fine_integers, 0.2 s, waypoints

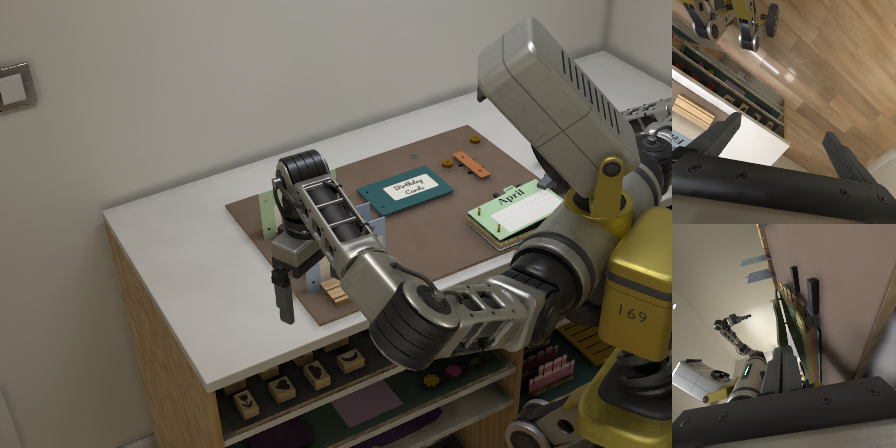R 286 -338 54, 7 99 -11, -5 -10 -99, 1. L 322 360 245, 0 0 -100, 0 100 0, 110. Base. Camera -407 1191 1172, 51 -63 -59, -80 -60 -5
28594,-33841,5350,-16749,971,-235,101,32243,35990,24492,-13,31414,0,11000,0,0,0

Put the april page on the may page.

28613,-33839,5389,-16784,962,-248,1,32251,35985,24490,-13,31415,2,11000,-1,1,-1
